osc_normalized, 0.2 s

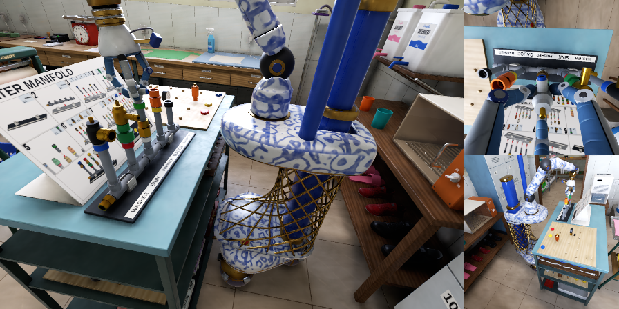R 415 262 1036, -12 -5 -99, 47 88 -10, 24, tips 0 -19 145, 18 11 146, -17 11 145. Base. Camera 99 754 1235, 9 -81 -58, -99 -16 6

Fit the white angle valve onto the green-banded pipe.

[-0.016, 0.000, 0.003, 0.021, -0.081, -0.037, 0.87, 0.000, 0.000, 0.000, 0.000, 0.000, 0.000, 0.000, 0.000, 0.000, 0.000, 0.000, 0.000]
